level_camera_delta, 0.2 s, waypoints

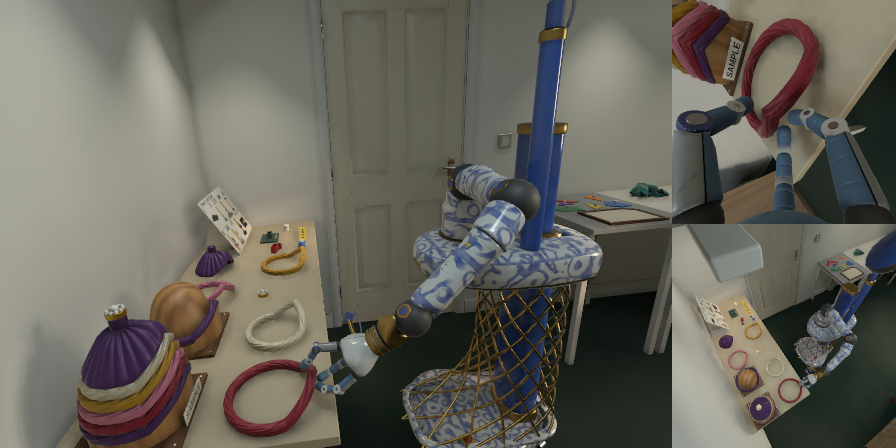R -72 556 632, -80 59 5, 59 80 -4, 33, tips 0 -47 147, 12 7 146, -12 7 146. Base. Camera 610, -2 30 95, 100 7 0

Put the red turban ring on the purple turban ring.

R494503500500500500499t500501500i500500500m500501500 B500500500
